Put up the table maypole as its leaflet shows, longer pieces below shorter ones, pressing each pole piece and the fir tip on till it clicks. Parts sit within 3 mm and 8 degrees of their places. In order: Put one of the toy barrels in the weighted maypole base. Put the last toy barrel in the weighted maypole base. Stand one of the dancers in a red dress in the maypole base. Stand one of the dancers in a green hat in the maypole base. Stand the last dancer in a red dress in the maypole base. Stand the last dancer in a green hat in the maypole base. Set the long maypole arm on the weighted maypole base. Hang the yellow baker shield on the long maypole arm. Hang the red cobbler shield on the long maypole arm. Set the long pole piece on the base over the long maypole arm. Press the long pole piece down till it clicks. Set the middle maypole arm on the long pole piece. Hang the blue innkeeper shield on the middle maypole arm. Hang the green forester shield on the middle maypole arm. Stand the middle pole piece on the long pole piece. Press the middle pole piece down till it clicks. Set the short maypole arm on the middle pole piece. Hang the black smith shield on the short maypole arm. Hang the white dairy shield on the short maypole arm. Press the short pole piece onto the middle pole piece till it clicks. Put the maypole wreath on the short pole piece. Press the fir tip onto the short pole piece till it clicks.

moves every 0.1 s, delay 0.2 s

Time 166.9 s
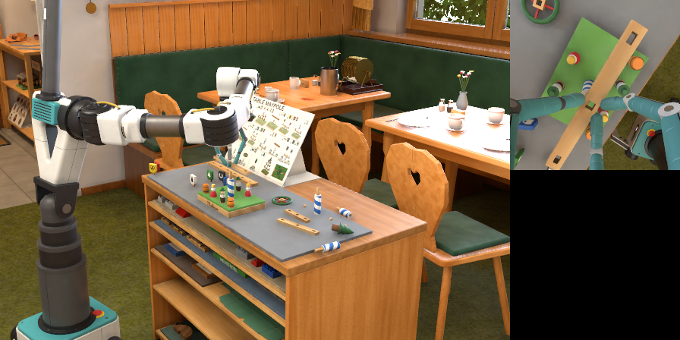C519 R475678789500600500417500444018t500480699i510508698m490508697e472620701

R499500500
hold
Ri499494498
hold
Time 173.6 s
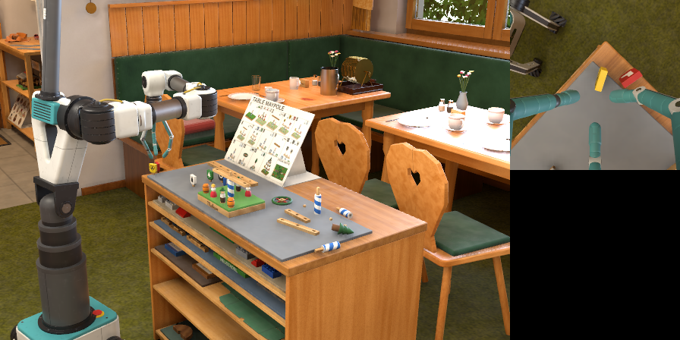C519 R399696869500600500559500581041t500472699i523513699m477514699e450626797

hold
hold
hold
hold
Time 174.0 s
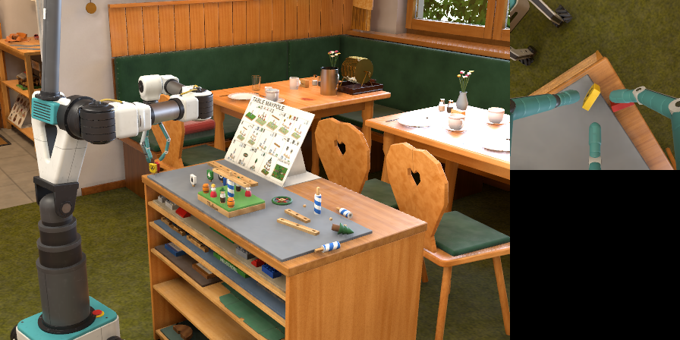C519 R397699871499600500546500589041t500472699i523513699m477514699e448628798

hold
R499509499500502499500t500502500i498499500m502499500
R498519499500503499500t500504500i496498500m504498500
R498524499t500504500m504498500
R498522499500502500500t500501500i499500500m501499500
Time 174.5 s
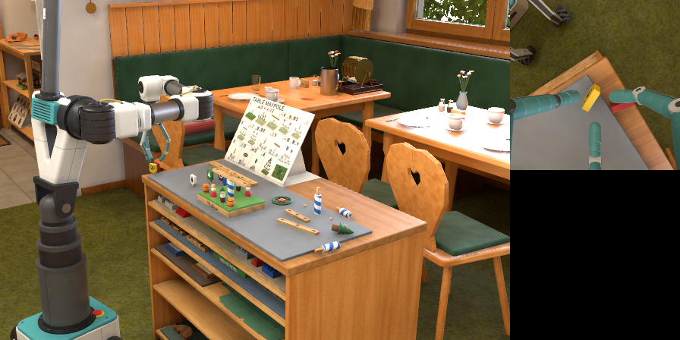C519 R397702871500600500548500588037t500475699i521512699m478513699e448629798

R499515499t500505499i494497498m507496498
Rt500501500i499499500m501499500
Rt500502500i497498500m503498500
Rt500499501i502501501m497502501
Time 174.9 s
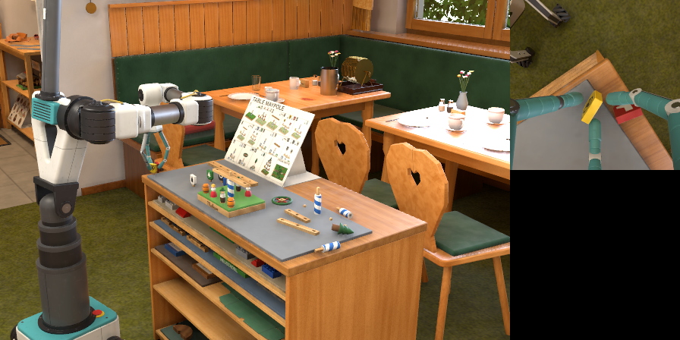C519 R397708871500600500549500587026t500479699i517510698m484509698e448632798

hold
Ri502501501
Rt500505500i497498501m504498500
Rm504498500
Rt500505500i495497500m504498500
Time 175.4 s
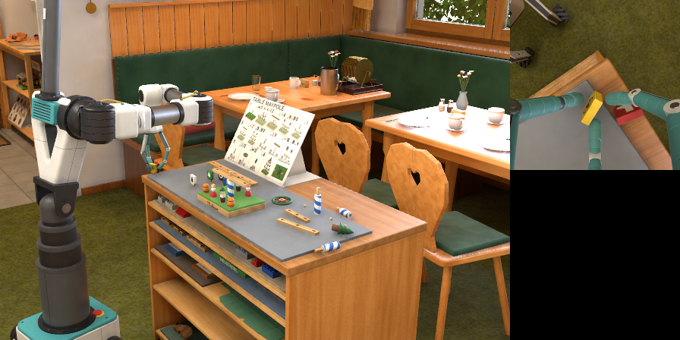C519 R397708871500600500549500587030t500478700i519511699m481511699e448632798

Rt500505500i495497500m504498500
Rm504498500
Rt500501500i498499500m501499500
Rt500505498i493496497m505496498
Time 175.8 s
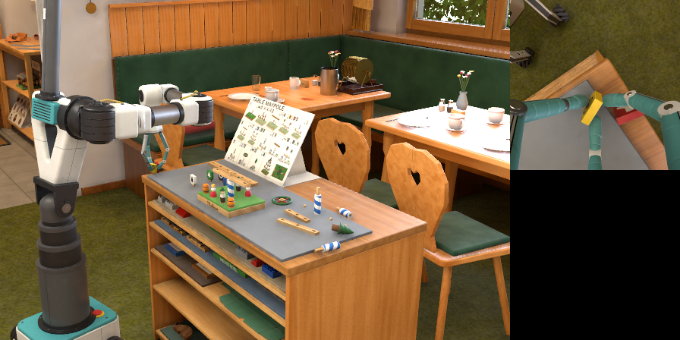C519 R397708871500600500549500587016t500486700i512507700m487508699e448632798

Rt500507497i491495496m507495497
Rt500508498i492495497m508495497
Rt500507498i497495498m504496498
Ri497495499m503496499
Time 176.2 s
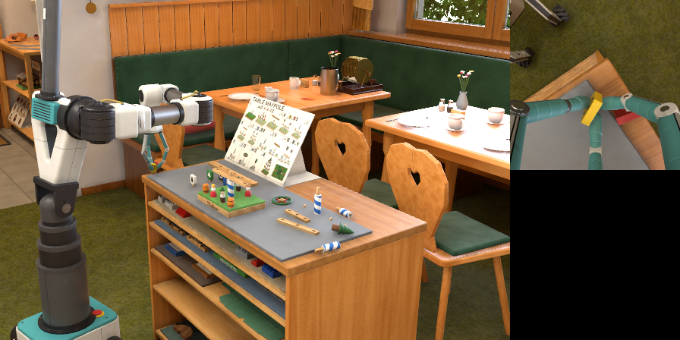C519 R397708871500600500549500587009t500487699i507506698m492506698e448632798

Rm502496499
hold
hold
R499489499
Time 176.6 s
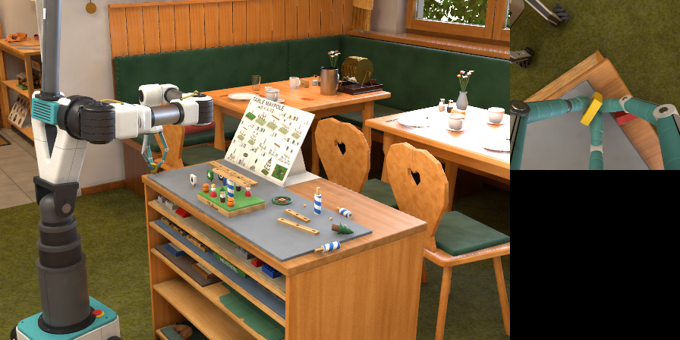C519 R397708871500600500549500587007t500487699i506506698m493506698e448632798

R502478497500501500500
R515468486500504500500
R529464472500507500500
R543464459500509500500i498494498m501495499
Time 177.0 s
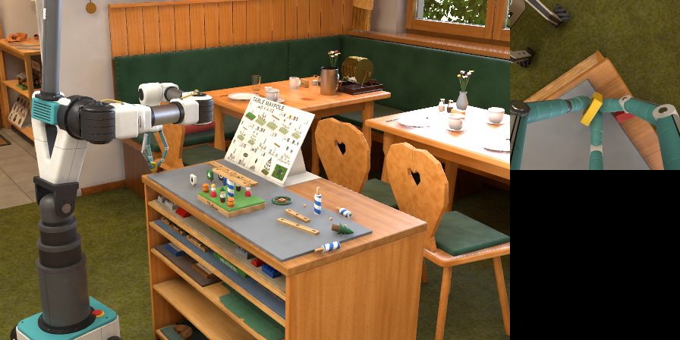C519 R397704870500600500550500587007t500487699i506506698m493506698e450629796

R551465452500510500500
R555468448499511500500
R557470447499511500500
R557472446499511500500
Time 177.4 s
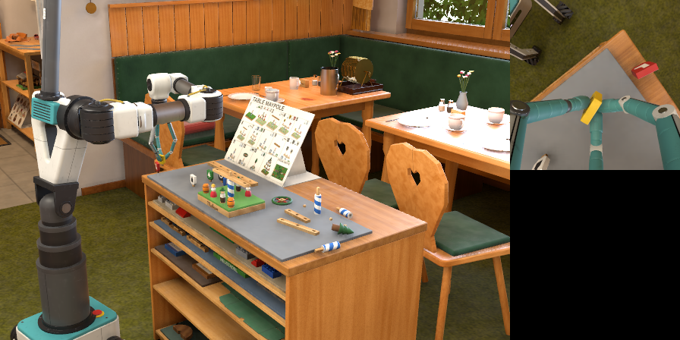C519 R412693858500600501558499582007t500487699i505506698m493506698e462624780

R558473446499511500500e527488432
R558474445499511500500i500494499
R558476445499511499500
R558479445499511499500
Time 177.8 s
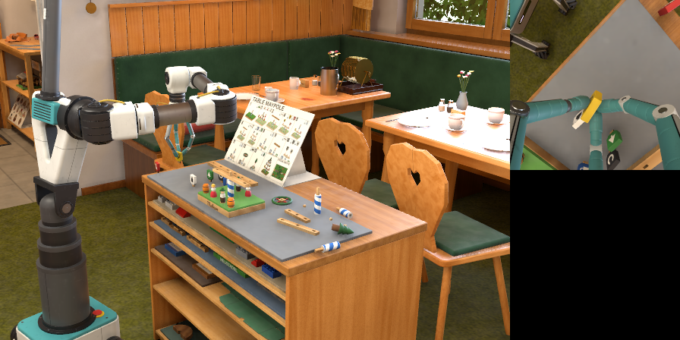C519 R431684840499600501568500574007t500487699i505506698m493506698e472620758

R558481445499511499500
R557486447499510500500
R552492450499509500500i500494499m500495499
R540502462499508500500e500503453
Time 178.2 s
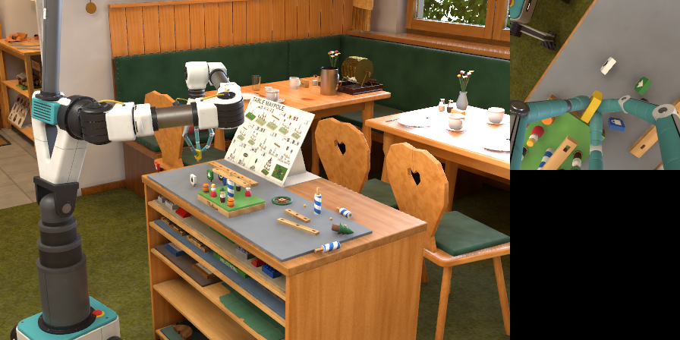C519 R451677822500600501576500565007t500487699i505505698m493506698e476619735

R526509475
R513510488
R504506495
R500502499500501499500
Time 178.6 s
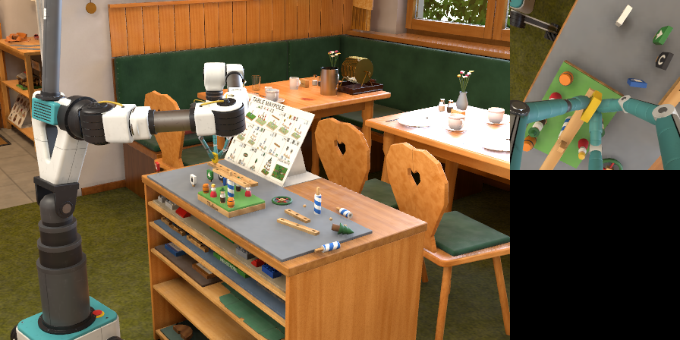C519 R464678810499600500581500558007t500487699i505505698m493505698e476620723

hold
Ri501494500m499496500
hold
R499499500498500501500
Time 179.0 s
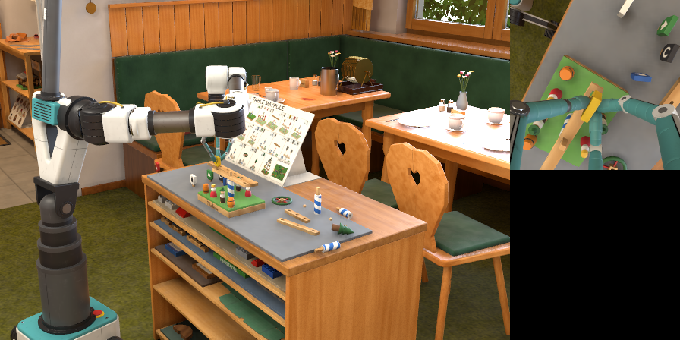C519 R465679809500600500582500557007t500487699i505505698m493505698e476620722

R499499501495500504500
R500500502494499505500
R499501502i502495500m499496500
R499502501t500507498m498497500
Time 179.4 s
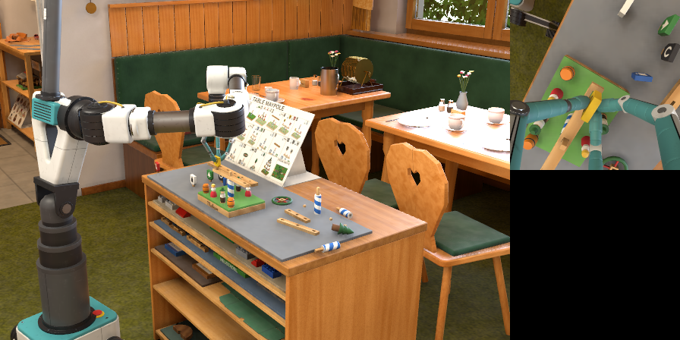C519 R465679809498600497582503557007t500487699i505505698m493505698e476620725

R498503500
R499505500t500506498i503496499
R499506500t500504499i500498499m501499499
R499506500
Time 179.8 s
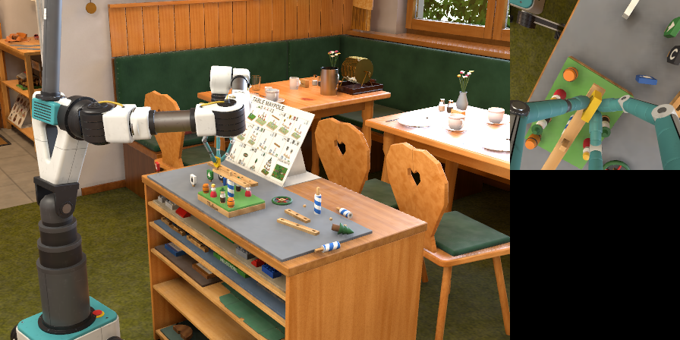C519 R465681809495600494581507558008t500487699i506505698m492506698e476621726

R498506500t500506498i497496498m503497498
R498505500t500507498m503496499
Rt500508498i496495499
Rm503496499
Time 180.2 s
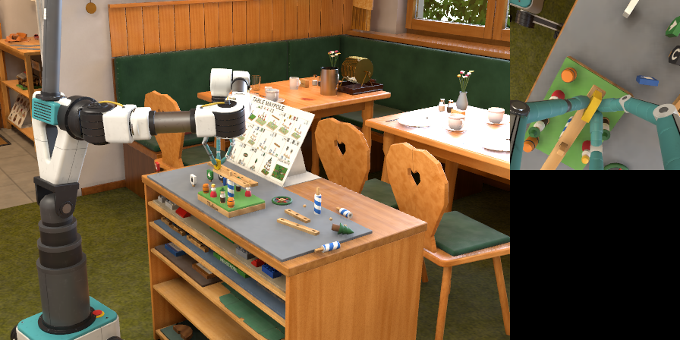C519 R465683810495600494581507558007t500487699i505506698m493506697e476622726

hold
Rt500506498i499496499m501496499
Rt500505498i500497499m500497499
Rt500503499i501498500m499498500
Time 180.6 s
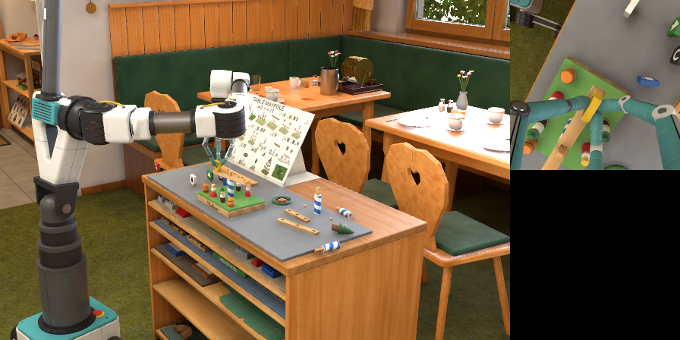C519 R465684810495600494581507558007t500487699i505506698m493506698e476622726

Rt500501500i500499500m500499500
Rt500499500i500500501m500501500
Ri501500500m499501500
Rt500499500i502501500m498501500
Rt500498500i503501500m497501500
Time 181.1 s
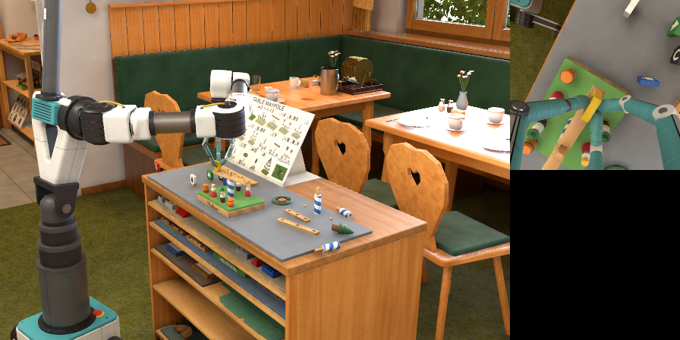C519 R465684809495600494581507558009t500485700i506507699m493507698e476622726

Rt500495500i507503500m494502500
Rt500493500i510504501m492503501
Rt500495500i509503501m493503502
Rt500498500m495502501
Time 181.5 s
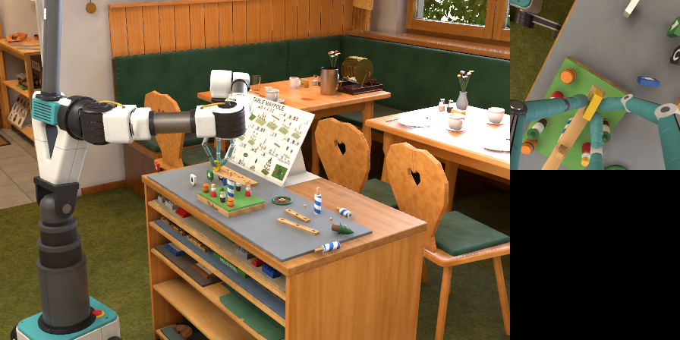C519 R465684809495600494581507558019t500481700i511509699m488509698e476622726

hold
Ri501500500
R499497500i501500500
R499488500
R497478501
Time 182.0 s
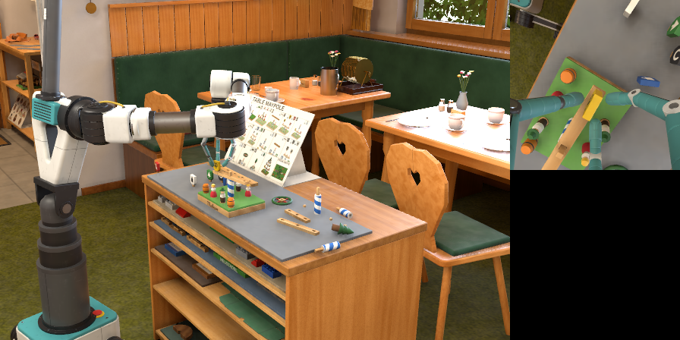C519 R465684809495600494581507558030t500478700i518511700m482511699e476622726

R489470509500501500500
R479469521500502500500
R466479537501503499500
R455492549501503499500e496492553
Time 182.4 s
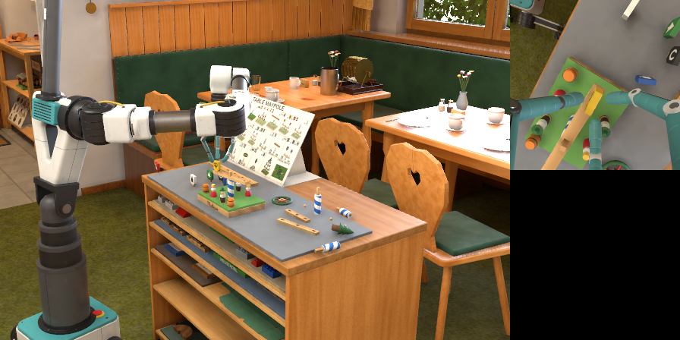C519 R463677811495600495582507557031t500478700i519511700m481511699e476619729

R448504556501503498500e493495560
R445510559501504498500
R444514559
R444517559502504499500
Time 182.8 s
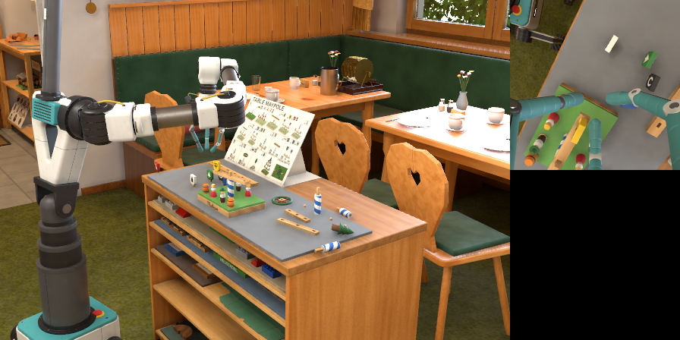C519 R450675826496600495584506555031t500478700i519511700m481511699e474617748

R445519558502504499500
R445520558502504499500
R445521558502504499500
R445522558502504499500
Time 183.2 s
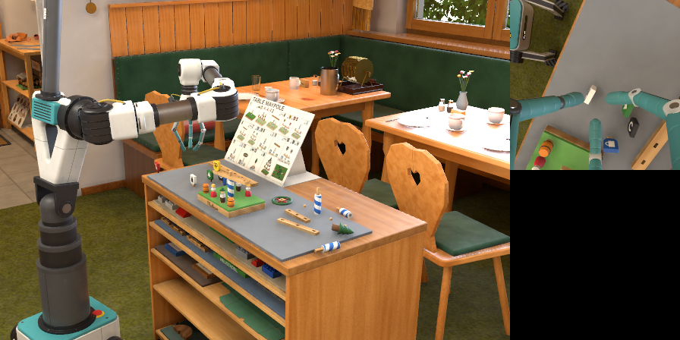C519 R432681846498600496586504551031t500478700i519511700m481511699e467619770

R446524557502504499500
R447527556503503499500
R451529552503503499500
R456530547503503499500
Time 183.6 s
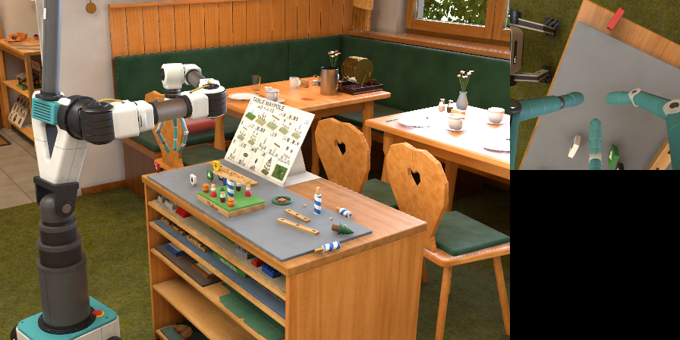C519 R415688865498600497588503547031t500478700i519511700m481511699e455622791

R467529534502503499500
R478526522
R489518510
R495509504
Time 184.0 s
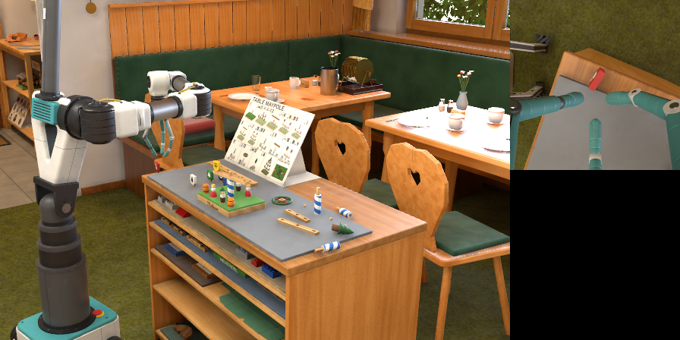C519 R401698880500600499590501544031t500478700i519511700m481511699e444627802

hold
hold
R498499500
hold
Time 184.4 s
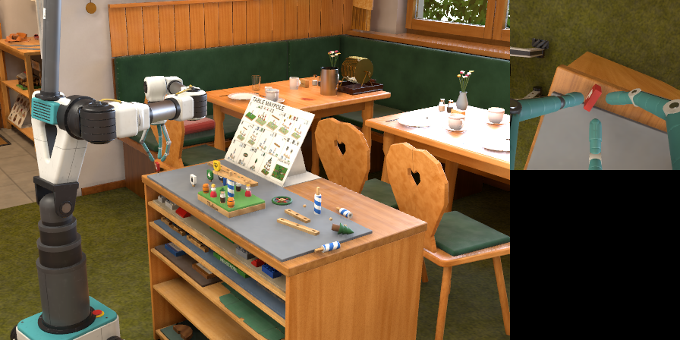C519 R400702881500600500590500544031t500478700i519511700m481511699e443628803

R499504500500501500500
R499513500500502500500
R500520500500503500500
R499523500
R499519500
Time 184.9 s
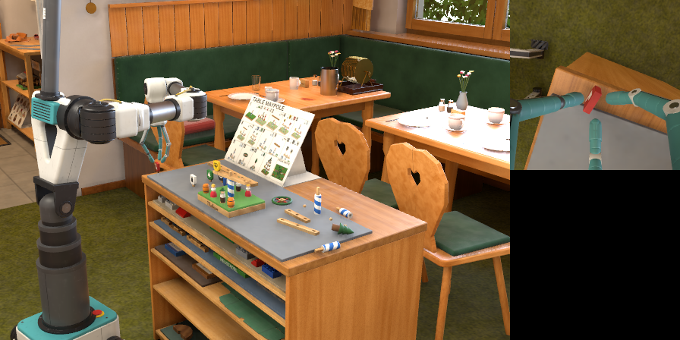C519 R400705882500600500591500542031t500478700i519511700m481511699e443630803

hold
hold
hold
hold
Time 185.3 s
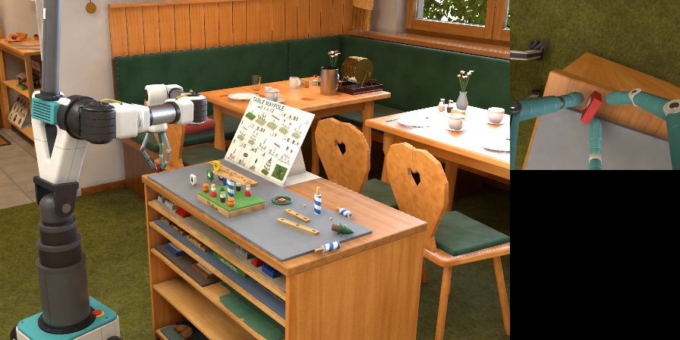C519 R400710882500600500591500541031t500478700i519511700m481511699e443633803

Rt500503500i497498500m501499500
Rt500505500i495497500m506496500
Rt500505500m503497500
Rt500505500i495497500m504498500
Rt500505500m504498500
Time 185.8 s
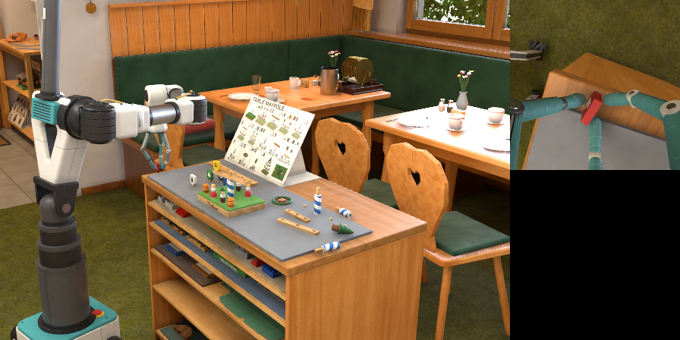C519 R400710882500600500591500541021t500483700i514508700m485508699e443633803

Rt500504499i496497499m504498499
Rt500507497i491495496m509494497
hold
Rt500507498i494495498
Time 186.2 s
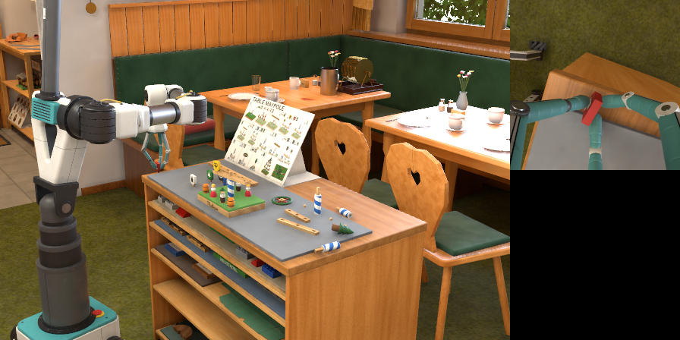C519 R400710882499600500591500541012t500487699i509506699m490507698e443633803

Rt500507498i499495499m502496499
Rm501496499
Ri496496498m503496498
hold
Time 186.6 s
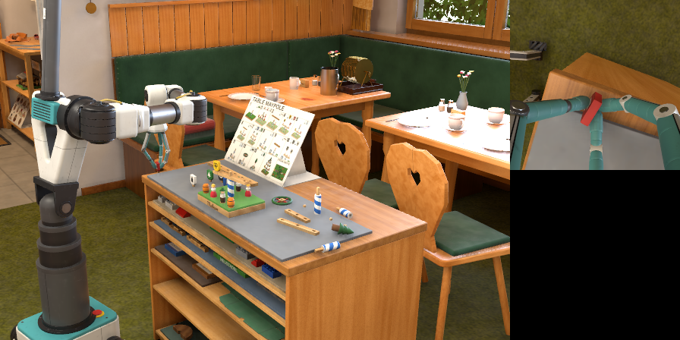C519 R400710882499600500591500541008t500487699i506506698m493506698e443633803

hold
R499490499
R500479498
R505464491500499499500
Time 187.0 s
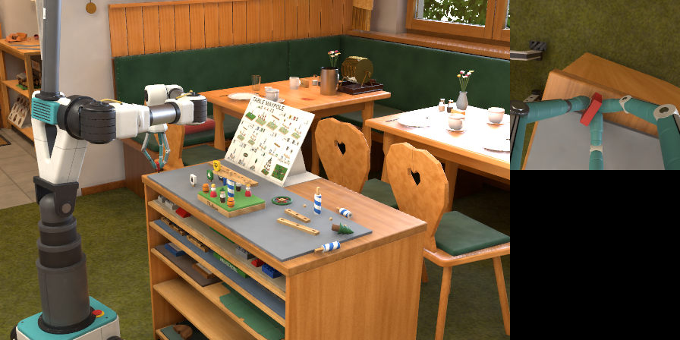C519 R400710881499600500591500541007t500487699i505506697m493506697e443633803

R513454482500498499500i498495499m503496499
R523451470e527472474
R532452459500498500500
R539457451499497500500
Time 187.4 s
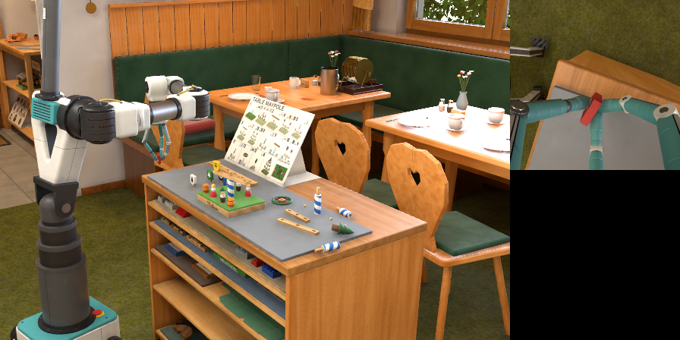C519 R404697877500600501591500542007t500487699i506506698m494506697e448625799

R542463447499497500500
R544468445499497500500
R545472443
R546474442499498500500
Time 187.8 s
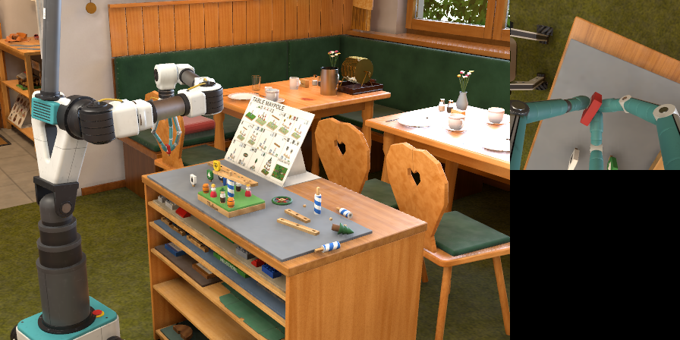C519 R417684860500600501589500545007t500487699i506506698m494506698e461619782

R546477441499497500500
R547479441
R547482441499497500500
R547483441e516496432
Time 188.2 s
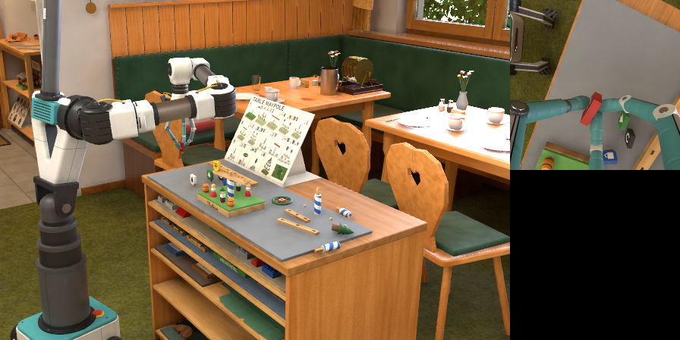C519 R433677841500600501588500548007t500487699i506506698m494506698e471617761

R547485440499497500500
R548486440
R548488440499497500500
R548490440
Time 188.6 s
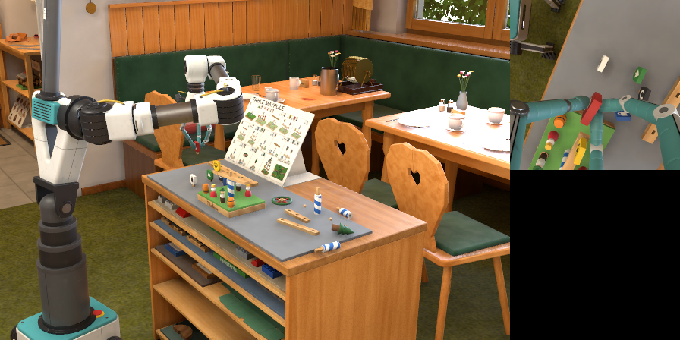C519 R449672822500600501586500550007t500487699i506506698m494506698e476616738

R548491439499497499500
R548493439
R548495439499497499500e489503435
R548499440
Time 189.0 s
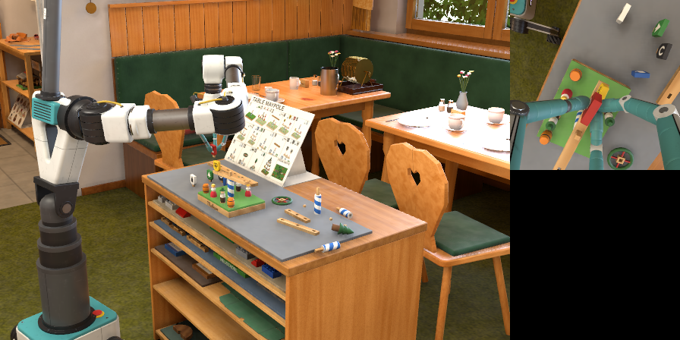C519 R466669802500600501585500553007t500487699i506506698m494506698e475618716

R547503440499498500500
R544509444499498500500
R539515450499498500500
R528519464500498499500i498494499m502495499
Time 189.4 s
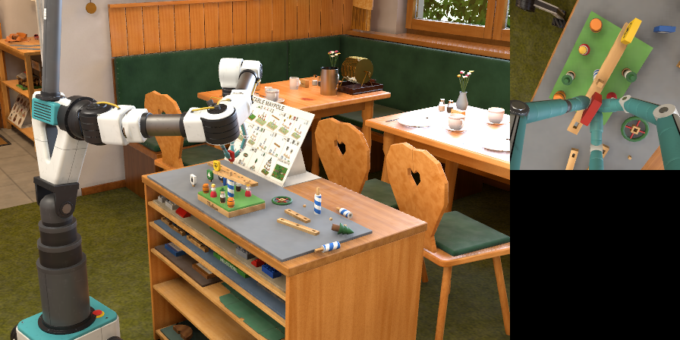C519 R482670783500600500584500555007t500487699i506506698m494506698e471619697

R516521478
R507515490i497496498m503496498
hold
hold
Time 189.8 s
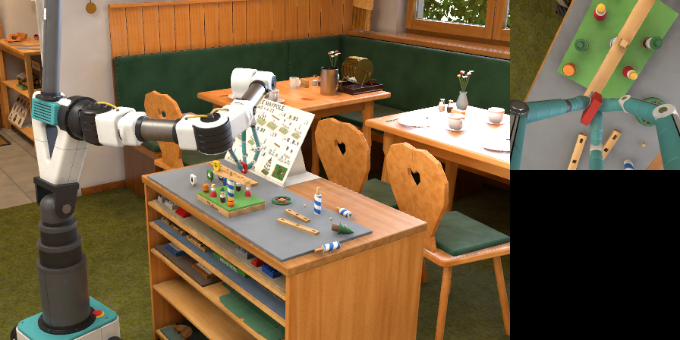C519 R489677773500600500583500556007t500487699i506506698m494506698e467622689

hold
hold
R499501501498500502500
R499503501496499505500
R499505502496499506500
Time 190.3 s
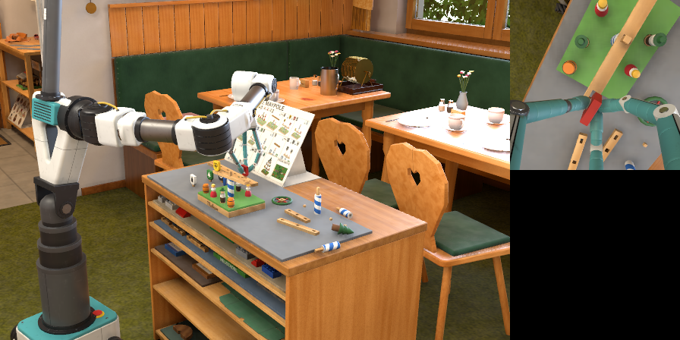C519 R490678773500600500583500556007t500487699i505506697m494506697e467622689

R499506501
R498506500
R498505500
R499506500
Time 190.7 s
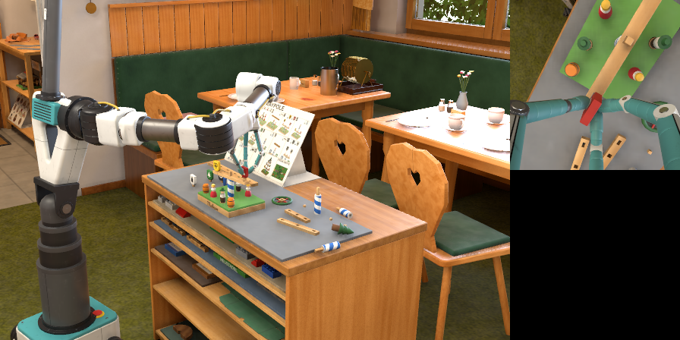C519 R490680773495600496582507557007t500487699i505506697m494506697e469623692

R499506500
R499506500
R498506500
R498506500
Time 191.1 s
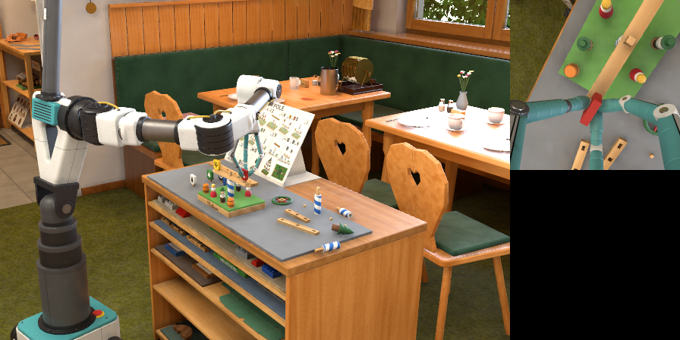C519 R490682773494600496582507557007t500487699i505506697m494506697e468623691

hold
hold
hold
R499499500
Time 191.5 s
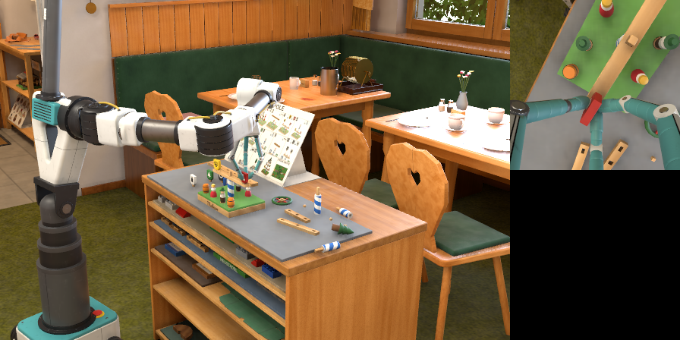C519 R490684773494600496582507557007t500487699i505506697m494506697e468624691

hold
hold
hold
Rt500504499i499497500m501498500
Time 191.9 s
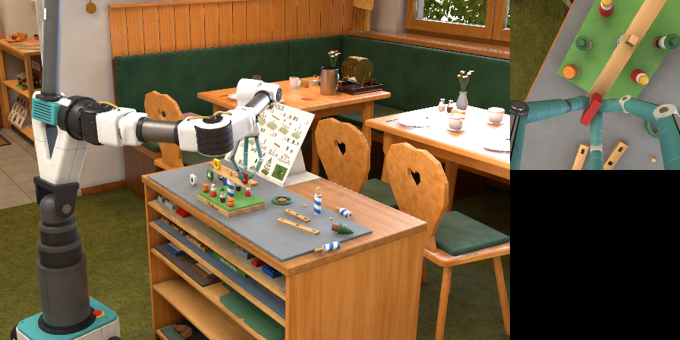C519 R490684773494600496582507557007t500487699i505506697m494506697e468624691

Rt500501500i500499500m500499500
Rt500499500i501500500m499500500
Rt500499500i501501500m499501500
Rt500498500i502501500m498501500
Rt500498500i503501500m497501500
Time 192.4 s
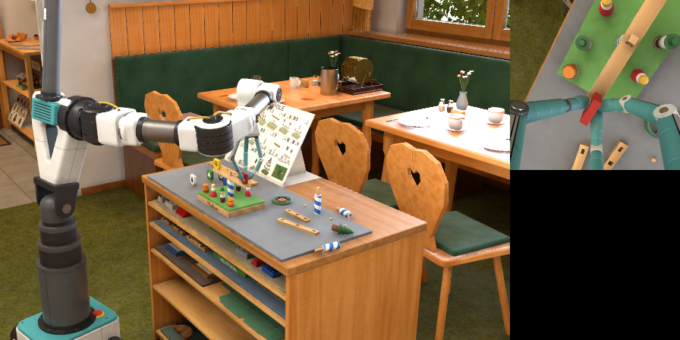C519 R490684773494600496582507557009t500485699i506506698m493506698e468624691

Rt500495500i507503501m493503501
Ri508503501m493503501
Ri507502501m494502501
Rt500499500i505501501m496501501
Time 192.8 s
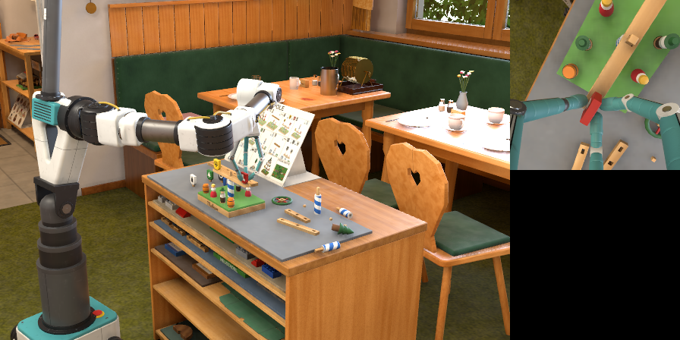C519 R490684773494600496582507557019t500481699i511509698m488509698e468624691

hold
R498498500
R498495500m499500500
R498487500
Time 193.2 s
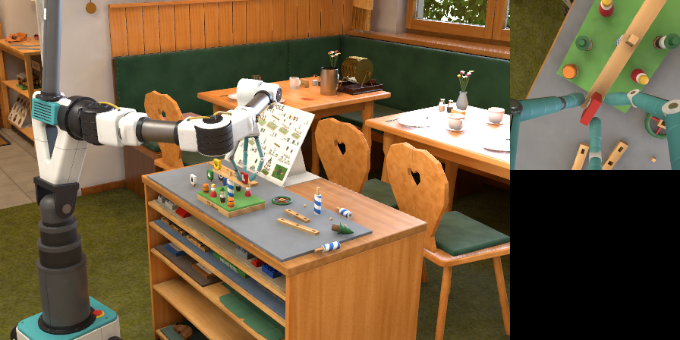C519 R490684773495600496582507557027t500479699i517510699m483510699e468624691

R501478500500502500500
R508467500499508500500
R520462498499517499500
R539468497499530498500e504489511
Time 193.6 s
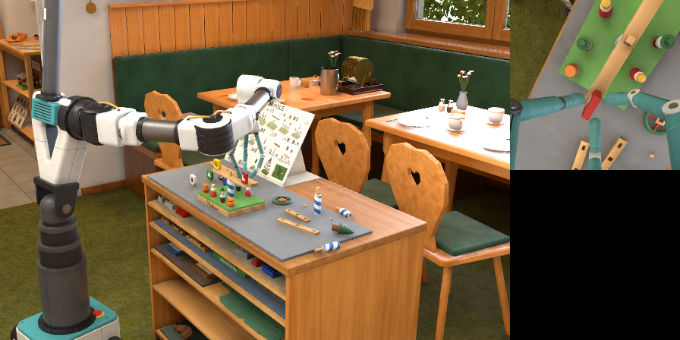C519 R490679773494600496583507555028t500479699i517510699m482510699e469623692

R556479496499540497500
R568491494499546497500
R572498494499548496500
R573504494499549496500
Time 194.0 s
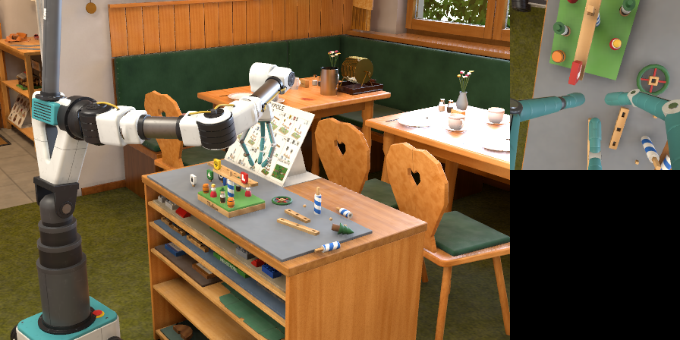C519 R506671772495600497598506519028t500479699i517510699m482510699e471620697

R573508494499549496500
R572514494499550496500
R568520494500549496500
R560526494500546496500
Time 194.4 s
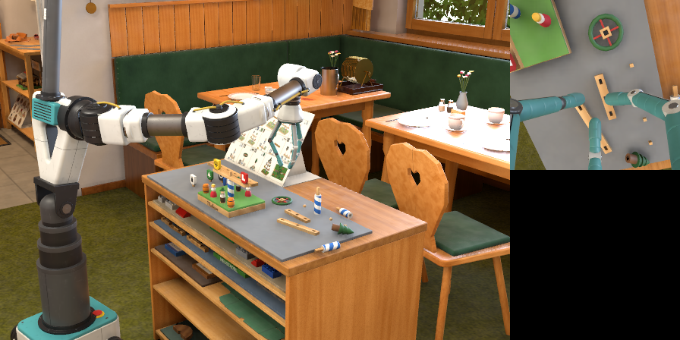C519 R531673770496600499593503464028t500479699i517510699m482510699e474619707

R548530495500540496500
R531531496500531497500
R517526498500521497500
R506517498
